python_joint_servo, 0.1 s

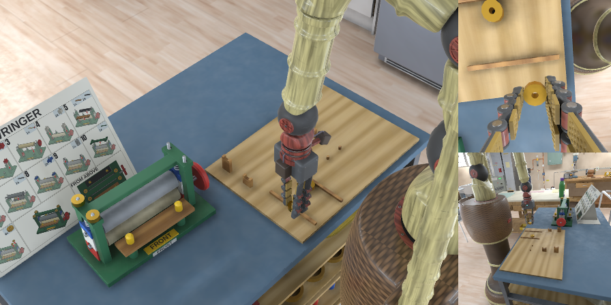R joints -5 7 55 110 -1 8 -80, 374 28 946, 0 0 -100, -100 8 0, 27. Torso joints 407. Base. Camera -245 782 2110, 52 -47 -71, -70 -71 -4
arm.servo_j([-0.080, 0.127, 0.956, 1.925, -0.016, 0.132, -1.390])
arm.gripper.move(0.027)
torso.move(0.407)
base.move(0.000, 0.000, 0.000)

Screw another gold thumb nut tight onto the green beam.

arm.servo_j([-0.120, 0.135, 0.880, 1.872, 0.005, 0.254, -1.573])
arm.gripper.move(0.020)
